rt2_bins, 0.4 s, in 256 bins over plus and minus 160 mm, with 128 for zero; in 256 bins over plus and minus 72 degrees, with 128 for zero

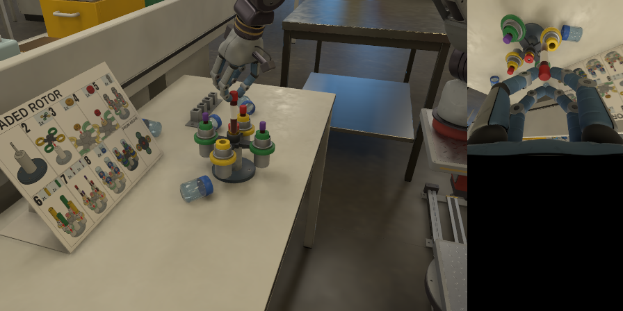R 880 385 264, 32 -20 -93, 51 86 0, 14, tips 19 -16 146, 18 14 146, -18 6 147, -18 -5 147. Base. Camera 615 1180 601, 26 -81 -52, -95 -30 0

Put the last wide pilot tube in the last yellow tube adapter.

0 125 132 122 128 128 128 255 128 128 128 128 128 128 128 128 128 128 128 128 128 128 128
